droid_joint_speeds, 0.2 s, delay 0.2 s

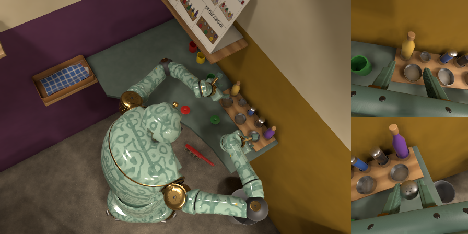R joints 131 42 -107 127 -146 95 65, 563 -163 106, 67 -5 -74, -7 -100 0, 33. L joints 90 33 -58 123 88 -131 -65, 591 131 134, 74 -1 -67, -2 -100 0, 57. Torso joints 180. Base. Camera -15 -384 1451, 22 34 -91, 88 -47 3

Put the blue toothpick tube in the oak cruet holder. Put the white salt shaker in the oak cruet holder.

[-0.07, -0.32, 0.08, -0.22, 0.02, 0.02, 0.04, 0.79, -0.15, 0.49, 0.24, 0.11, 0.03, 0.23, -0.34, 0.43, 0.000, 0.000, 0.000, 0.00]
